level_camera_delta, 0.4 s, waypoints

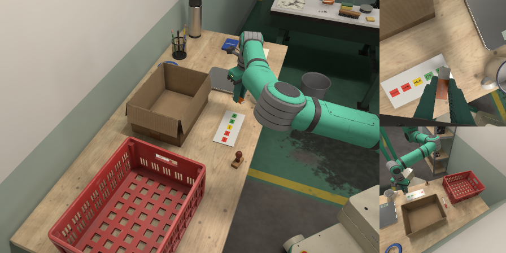R 203 837 965, -3 100 7, 83 -1 56, 21. Camera 953, 0 72 69, 100 0 0

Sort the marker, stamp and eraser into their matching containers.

R618488615493487496479
